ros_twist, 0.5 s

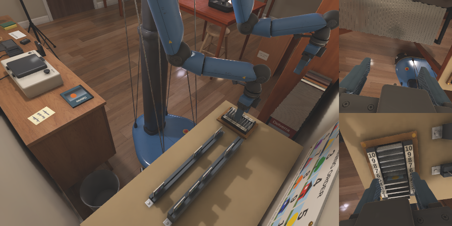R 451 13 71, 0 1 -100, 0 -100 -1, 62. L 528 367 205, 0 0 -100, 0 -100 0, 94. Base. Camera 626 -699 739, -44 52 -73, 72 69 5

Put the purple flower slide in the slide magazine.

right_twist: {linear: {x: -0.005, y: -0.166, z: 0.041}, angular: {x: 0.00, y: 0.00, z: 0.00}}
right_gripper: {position: 0.062}
left_twist: {linear: {x: 0.000, y: 0.000, z: 0.000}, angular: {x: 0.00, y: 0.00, z: 0.00}}
left_gripper: {position: 0.094}
cmd_vel: {linear: {x: 0.000, y: 0.000}, angular: {z: 0.000}}
